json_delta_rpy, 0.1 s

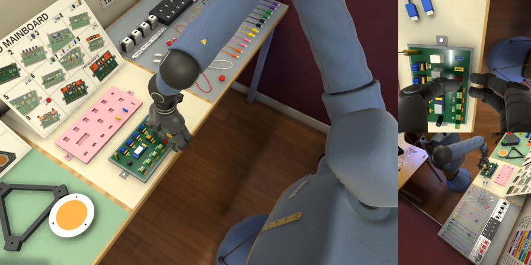R 566 -2 778, 1 1 -100, -100 -4 -1, 15, tips 0 -19 157, 15 19 160, -15 19 160. Base. Camera 233 352 1618, 27 -44 -85, -83 -56 3

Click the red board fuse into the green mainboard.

{"arm": {"position": {"x": 0.0, "y": 0.0, "z": -2.5}, "grip": 0.11}}
